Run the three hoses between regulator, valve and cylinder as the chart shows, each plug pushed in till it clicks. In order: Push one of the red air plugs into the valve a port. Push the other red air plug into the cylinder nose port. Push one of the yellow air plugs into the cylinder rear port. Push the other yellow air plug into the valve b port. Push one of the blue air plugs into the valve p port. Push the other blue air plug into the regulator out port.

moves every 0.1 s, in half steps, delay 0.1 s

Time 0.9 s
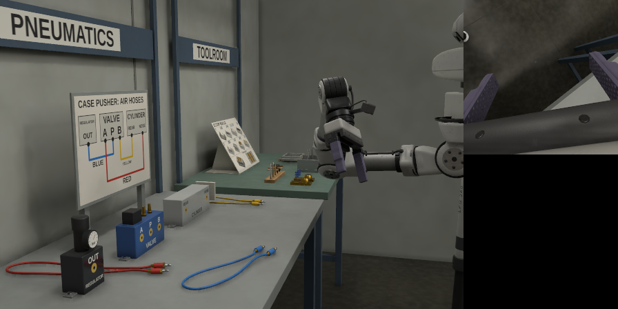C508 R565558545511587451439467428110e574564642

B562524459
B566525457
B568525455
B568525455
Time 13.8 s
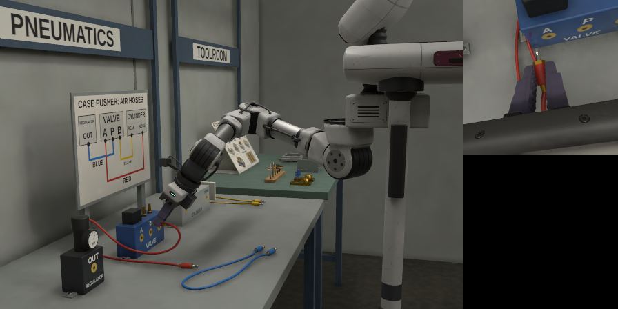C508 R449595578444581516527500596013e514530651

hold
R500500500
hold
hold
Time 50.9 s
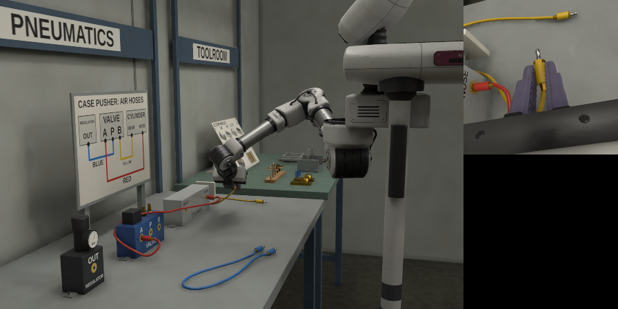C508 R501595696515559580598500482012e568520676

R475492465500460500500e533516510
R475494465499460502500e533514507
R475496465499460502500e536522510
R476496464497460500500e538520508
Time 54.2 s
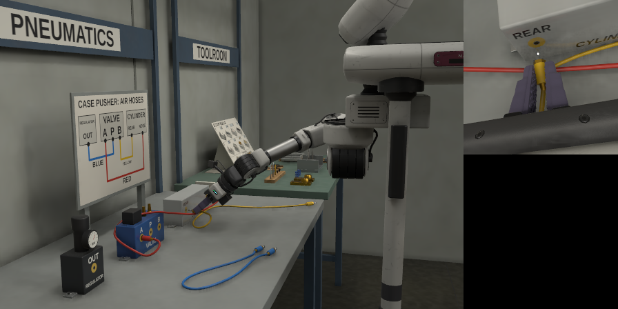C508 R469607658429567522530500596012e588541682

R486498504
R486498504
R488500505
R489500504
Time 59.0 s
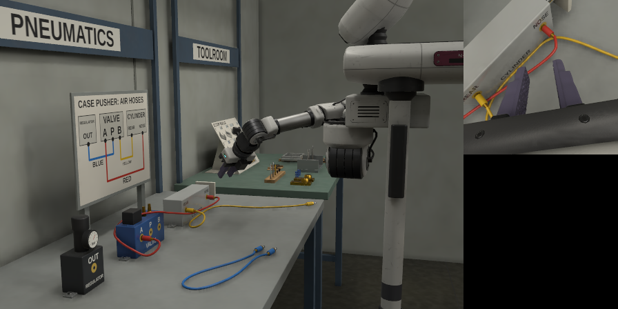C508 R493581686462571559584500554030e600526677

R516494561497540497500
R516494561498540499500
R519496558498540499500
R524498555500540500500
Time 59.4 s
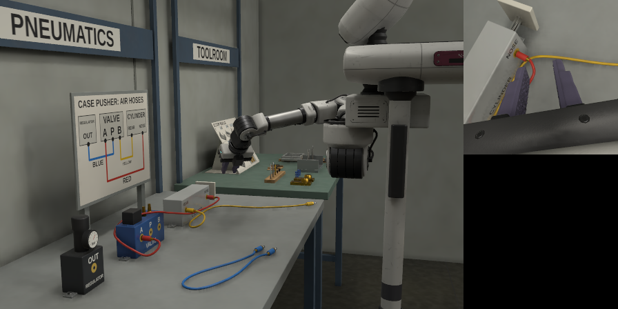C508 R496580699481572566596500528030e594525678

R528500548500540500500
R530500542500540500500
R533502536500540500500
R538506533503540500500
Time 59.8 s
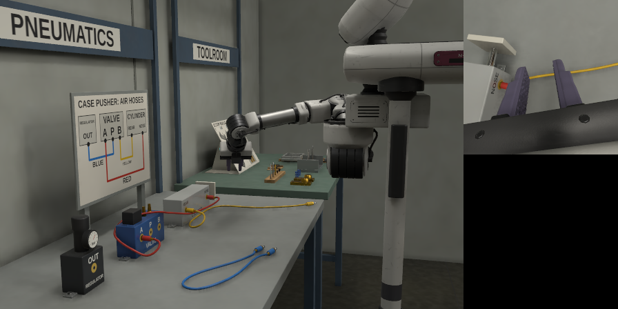C508 R502579708500573569600500500030e590525678

R542508525504540498500
R545510518504540498500
R549512513504540498500e486492498
R552512510504540498500e488484495
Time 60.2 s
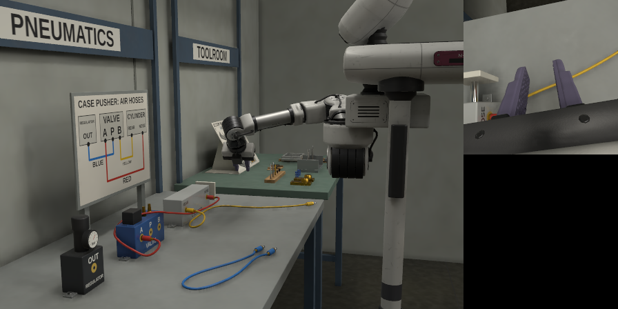C508 R511581713520571568596500471030e587524678

R553512506505540497500
R554514504505540497500
R554516502505540497500
R556514503504540495500
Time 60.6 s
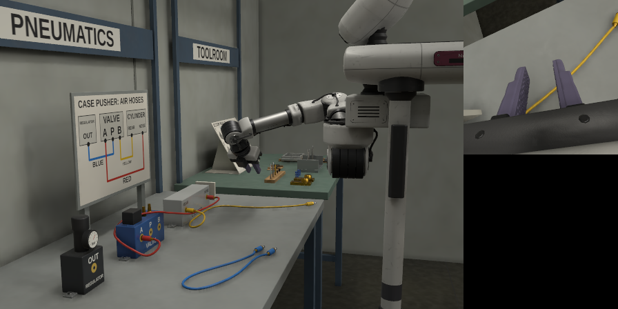C508 R522584714540567562584500445030e586524678

R553514503504540495500e490496499
R553514503504540495500e488484495
R554512502504540495500e494492498
R552514500504540495500e497498500
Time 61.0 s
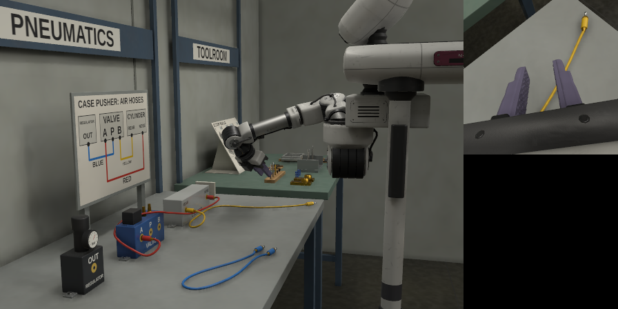C508 R534587714558564550565500424030e585523678

R552516500502540494500e494500500
R551514502502540494500e488486495
R552516500502538494500e495490496
R552518500502536494500e497494497
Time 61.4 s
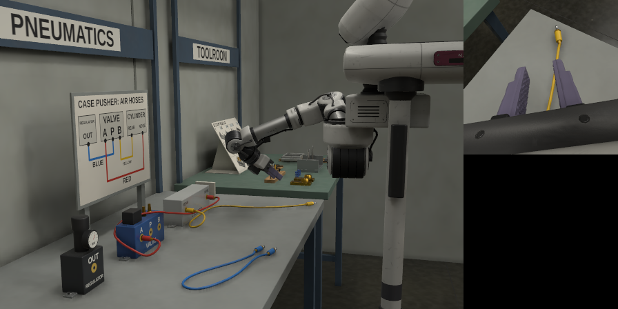C508 R544590714573561532541500409030e584522678

R546524502500526497500e500492497
R534524506498514499500e504494498
R520516504500504500500
R511508502
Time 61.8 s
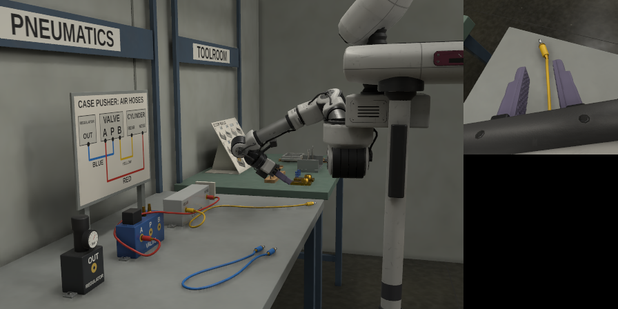C508 R553594715578559521526499403030e584521677

R502502501
hold
hold
hold
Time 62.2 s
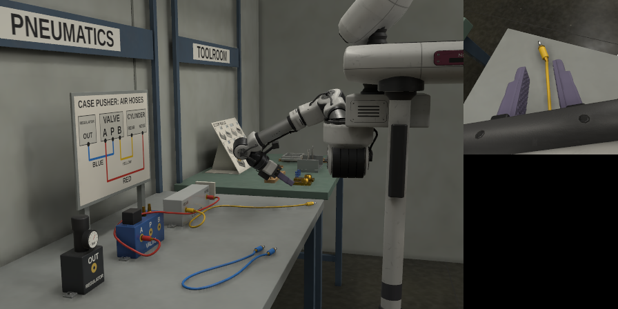C508 R554595715578559521526500403030e585521677

R509508502500498500500
R523518507500494500500
R543532511500488500500
R558544515500484500500
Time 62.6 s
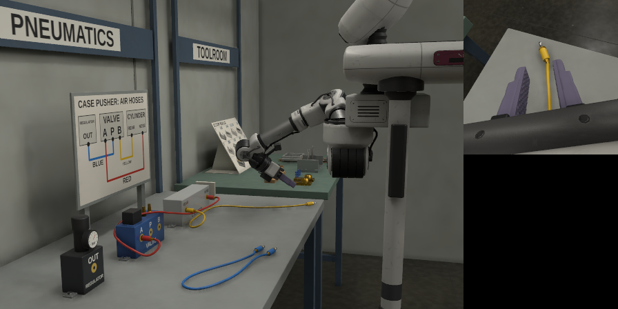C508 R558598716577559524530500405030e588521677

R567552518500482500500
R565552519500482500500
R551544515500486500500
R535536509500490500500
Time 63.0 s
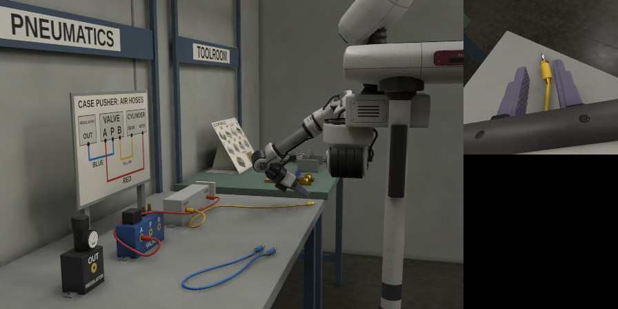C508 R571608720574559533541500409030e597523676

R517530504
R509528502500498500500
R502524501
R500522500
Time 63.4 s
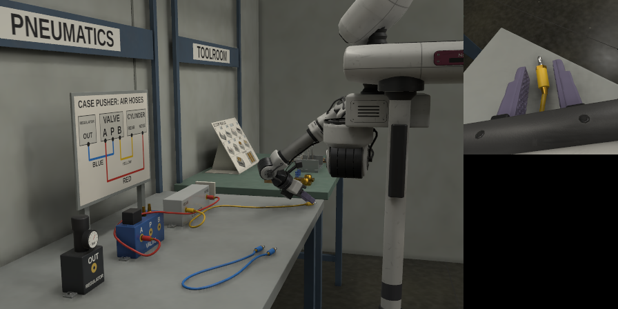C508 R574614721573558535543500410030e599526677

R500514500
hold
hold
R500502500500500500470
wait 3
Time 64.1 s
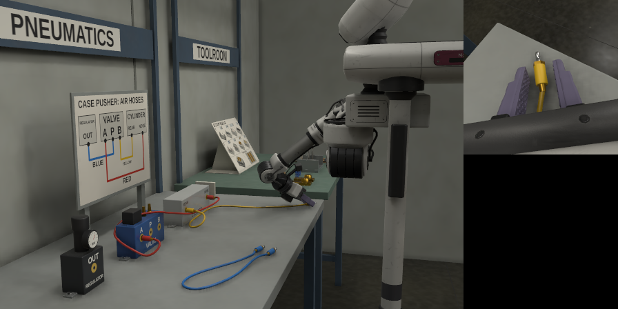C508 R574616721573558535543500410030e598527678

hold
hold
hold
hold
R500492503
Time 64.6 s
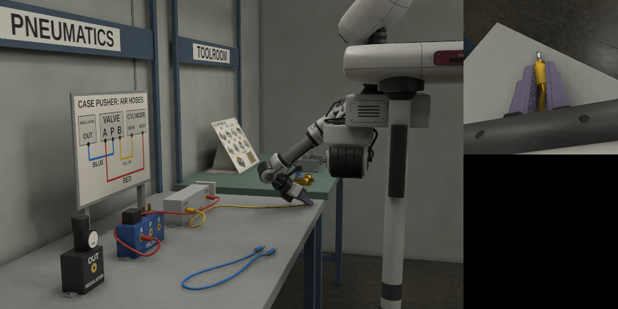C508 R574616720573558535543499410013e598527678

R500478503
R497460500
R490448494500498500500e519486490
R469450481500494500500e512496495
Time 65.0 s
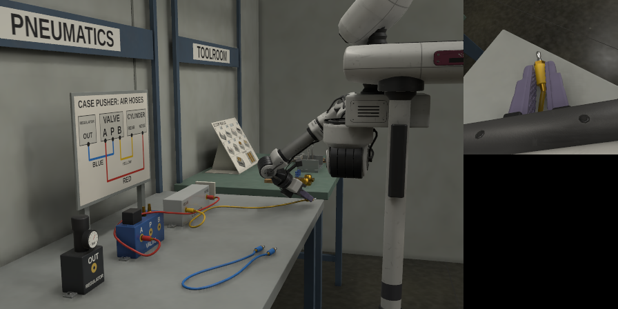C508 R572609720573559536544500410013e600523676

R442462466500490500500e485498503
R417474452501486498500
R402482445501484498500
R399486442501484498500e420488508
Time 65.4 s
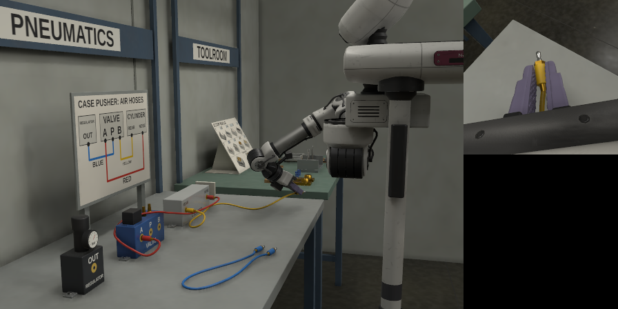C508 R557603712569558543552500415013e593523677

R398486441498484499500
R399486442500484500500
R399488442500484500500
R402486442500480500500
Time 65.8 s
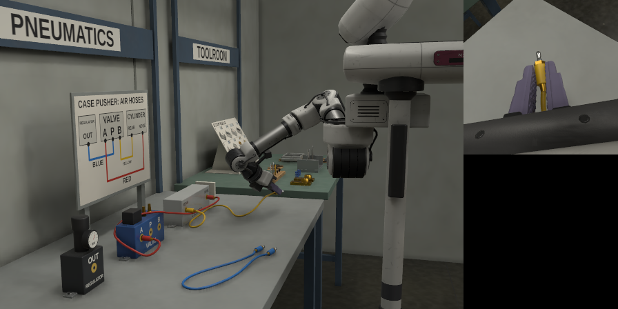C508 R536600700564558551562500421013e576522678

R403482441500472500500
R415480443499464502500
R428480449497460503500
R441480455497460503500
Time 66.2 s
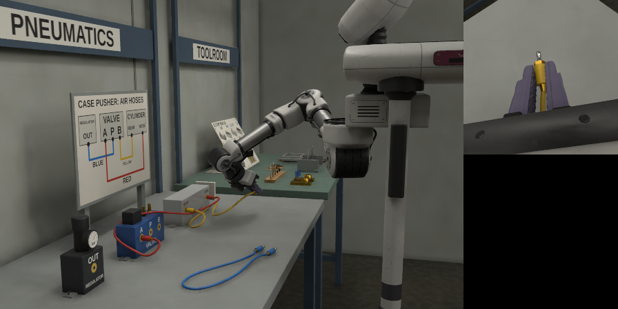C508 R518596688550559564579500438013e564520676

R449480459497460503500e488488492
R456482459496460502500e497496497
R459484462496460502500e503494497
R459482462496460502500
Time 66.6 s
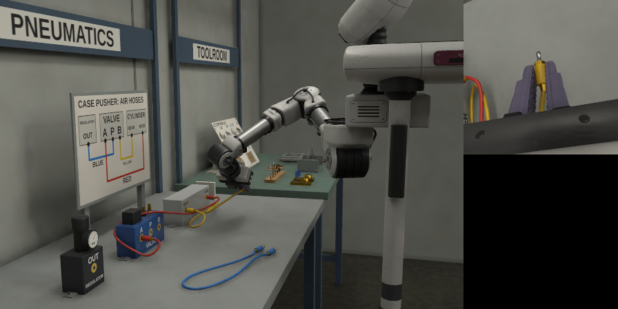C508 R508592680529561574593500463013e563518675

R460480460497460500500
R460482460497460500500
R459482459496458502500e509506505
R459482459496458502500e512520513
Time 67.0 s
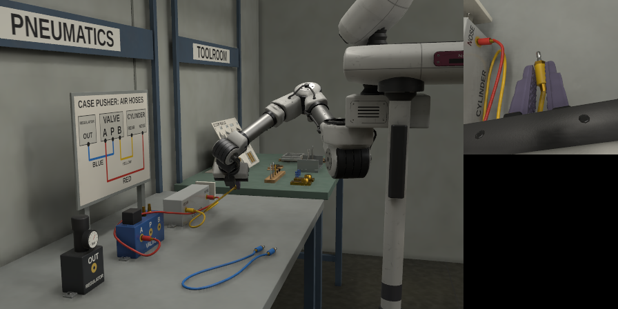C508 R499588672507563577600499492013e563515673

R459482459496460502500e509510508
R460482458497460500500e506496500
R460482458497460500500e509514508
R460482458497460500500e510530513
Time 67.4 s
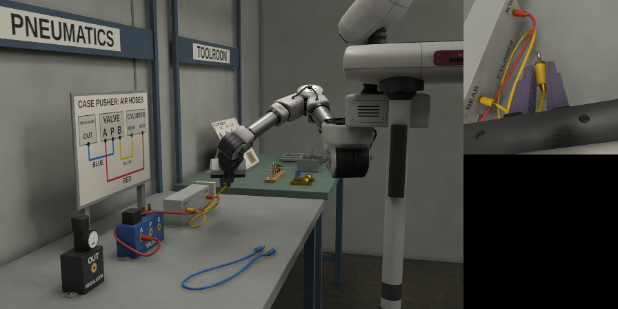C508 R491585663485565575598500521013e565518675

R460482458496460499500
R460482455496458499500
R461482453497458500500e508522509
R461486451497460500500e501538514
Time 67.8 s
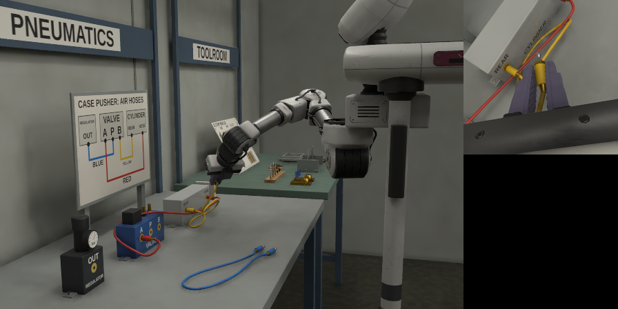C508 R483581654465567565588500548013e566521677

R461492448498460499500e495532512
R461498441500458500500e492514503
R464504435502458501500
R464518425502460504500
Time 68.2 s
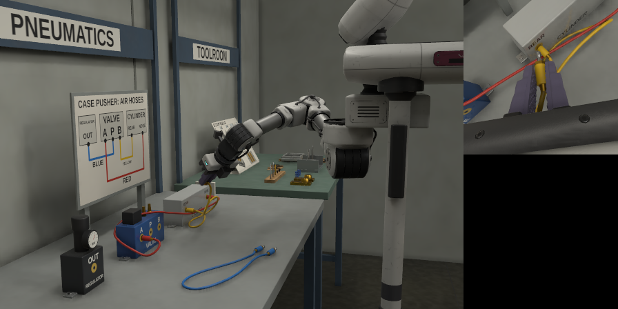C508 R474580642448567552570499571013e564526678

R466534413502460504500
R469546405502462507500
R471554399503462508500
R471558401505464510500e425538486
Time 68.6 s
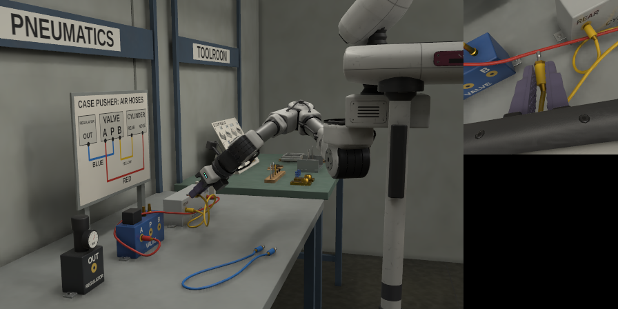C508 R467589623433564537548500587013e552532677

R470560406503466508500e425524477
R469554426502474507500e436516479
R464548459500482506500e456520483
R462540486
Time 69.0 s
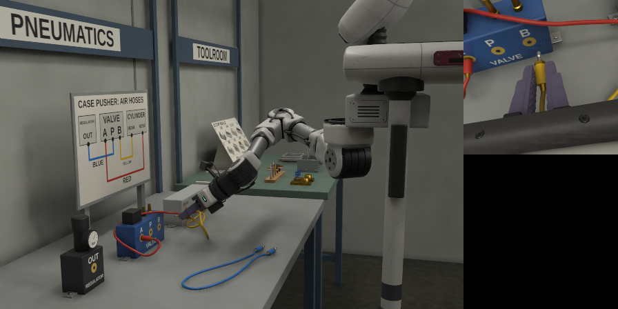C508 R461600608423559525531500595013e539536672

R465530501
R476518506
R489510504
hold
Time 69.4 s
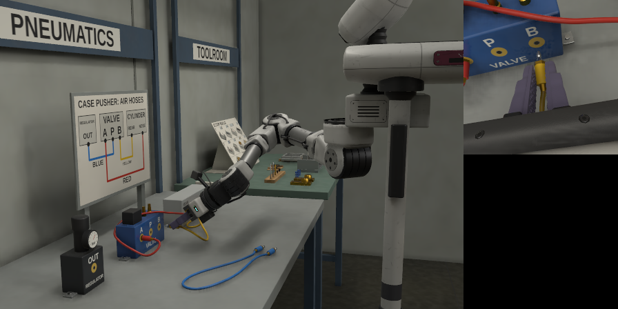C508 R455605609423559524530500595013e536540672

hold
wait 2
R493502502500498500500
R486506504
R482506506
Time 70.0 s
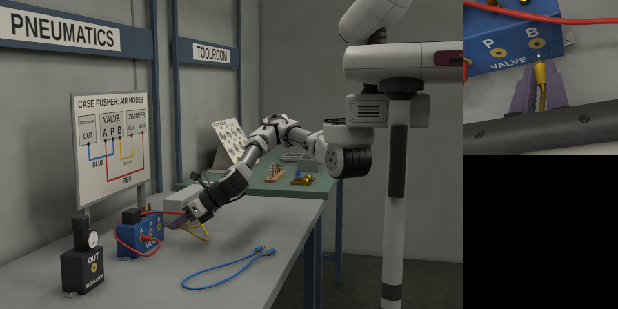C508 R454606609423559523529500596013e536540672

R483504504
R486502504
R486500504
R486500504
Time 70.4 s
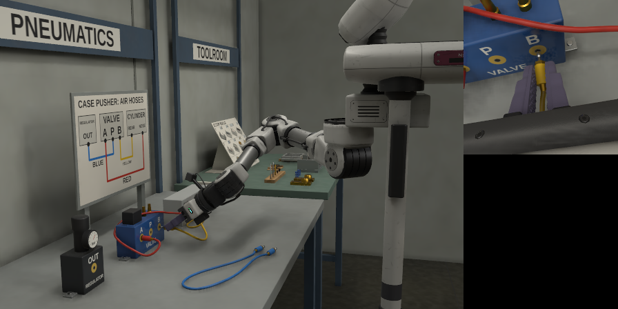C508 R451606610423559523529500596013e535541671

R489500504
hold
R495500503
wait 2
R492500503e497494497
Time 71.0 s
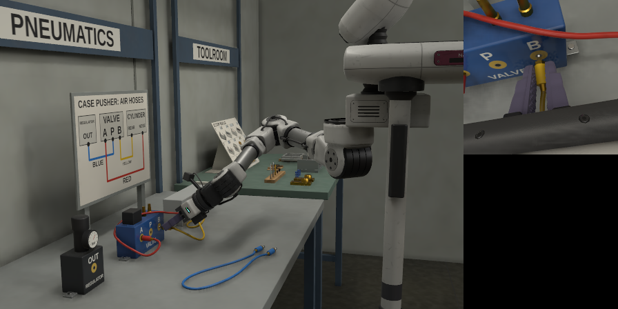C508 R450606610423559523529500596013e535541671

R488500505
R482500506
R481500507
R478500507
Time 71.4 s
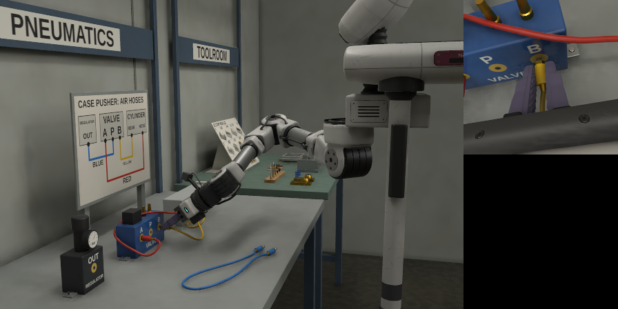C508 R448606611423560523529500596013e535540671

R477500509
R481500507
R485500505
R492500503
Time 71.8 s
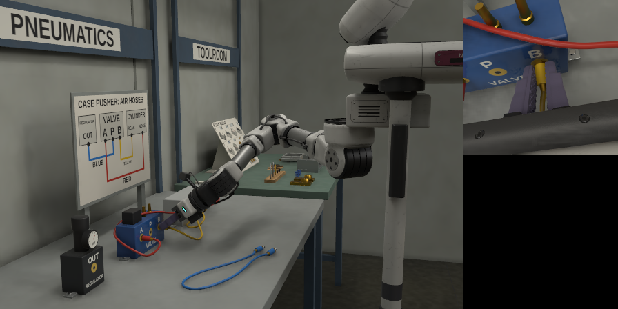C508 R447606611423560523529500596013e535540671

R499500502
R502500501
R503500500
hold
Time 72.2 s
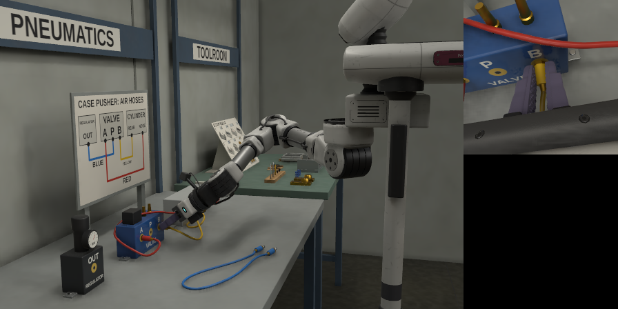C508 R447606611423559523529500596013e535541671

hold
R503500500500500500518
hold
hold
hold
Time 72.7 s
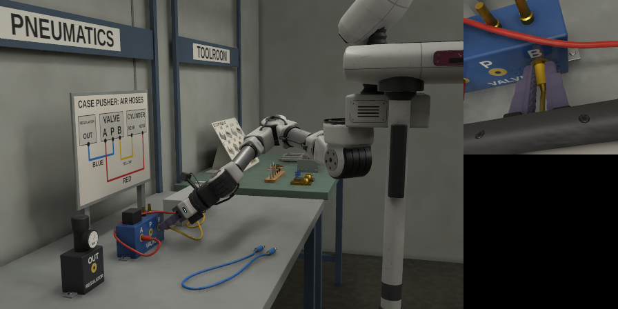C508 R447606611423559523529500596021e535541671

hold
hold
Re500510500
R500498500e509536511
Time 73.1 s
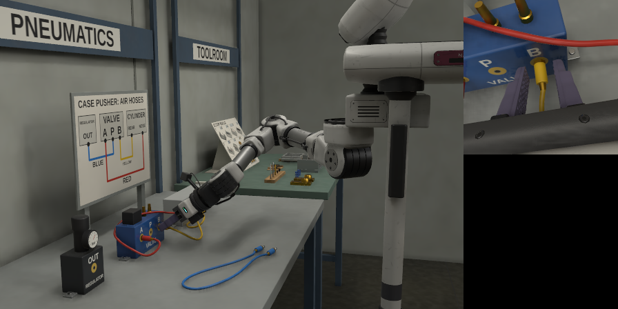C508 R448606611423559523529500596031e535542671

Re515562516
Re517578514
R500500500e515582507
Re518578507
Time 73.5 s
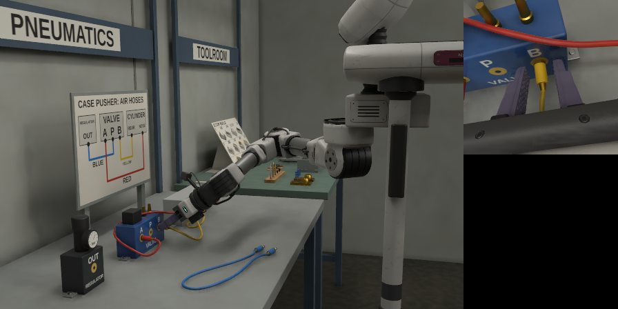C508 R448606611423559523529500596031e538556674

R499498502e516578500
R502496501e514570496
R508486499502502501500e508544497
R517472496502500501500e507506504
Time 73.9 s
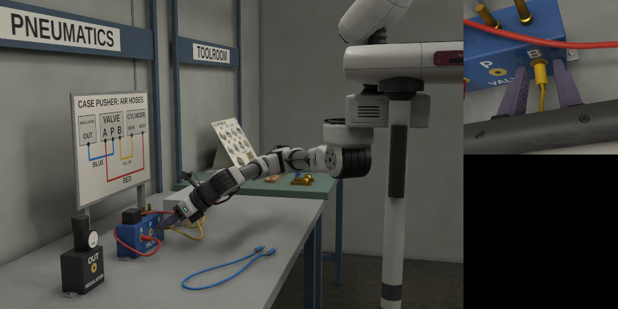C508 R448605611423559523529500596031e541569674

R523456488502490501500e516480512
R529452485500480500500e533468520
R526462482500470500500
R520478480500464500500
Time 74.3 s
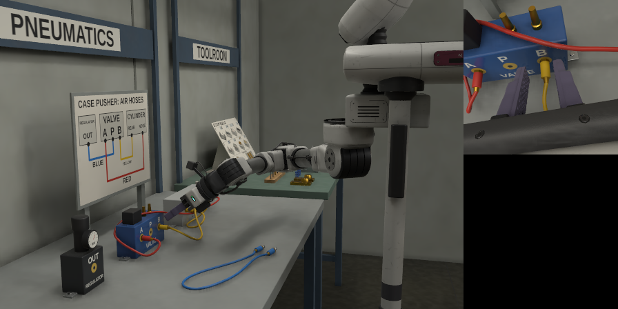C508 R454596608421559514517500599031e547564677

R517488480500462500500
R517490480500460500500
R517490480500458500500e558472518
R517490480500458500500e552464513
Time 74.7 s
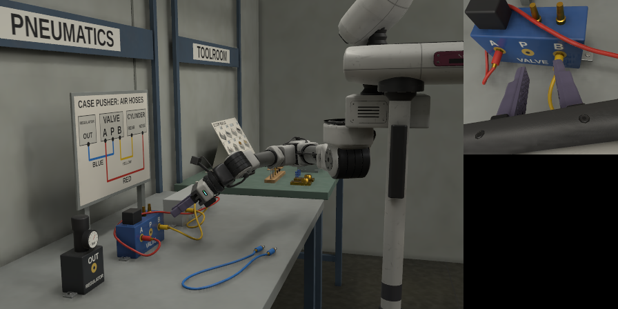C508 R457594604420559491489500599031e558560681

R518490482500460500500e548458512
R518490482500460500500
R518492482498460499500
R518490482500460500500
